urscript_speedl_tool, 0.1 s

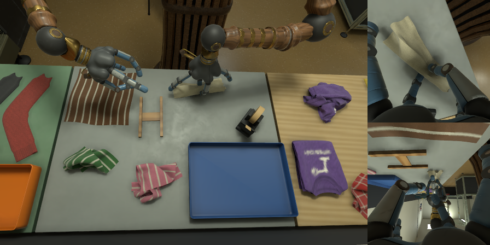R -145 661 446, 77 64 0, 45 -54 71, 27, tips 0 -24 179, 139 0 161, 0 22 179, -140 0 160. L 131 768 497, 0 100 -1, -22 1 97, 21, tips 0 10 179, 140 0 161, 0 -30 185, -140 0 161. Base. Camera 800, 6 93 37, 100 -7 0

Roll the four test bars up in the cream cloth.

speedl(in_tool([0.000, 0.000, 0.000, 0.00, 0.00, 0.00]), a=5) # right
rq_move(219) # right
set_thumb([0.000, 0.000, 0.000]) # right
set_index([0.000, 0.000, 0.000]) # right
set_middle([0.000, 0.000, 0.000]) # right
set_ring([0.000, 0.000, 0.000]) # right
speedl(in_tool([0.002, -0.007, -0.023, 0.00, 0.00, 0.00]), a=5) # left
rq_move(231) # left
set_thumb([0.000, 0.000, 0.000]) # left
set_index([0.000, 0.000, 0.000]) # left
set_middle([0.000, 0.000, 0.000]) # left
set_ring([0.000, 0.000, 0.000]) # left
set_base([0.000, 0.000, 0.00])
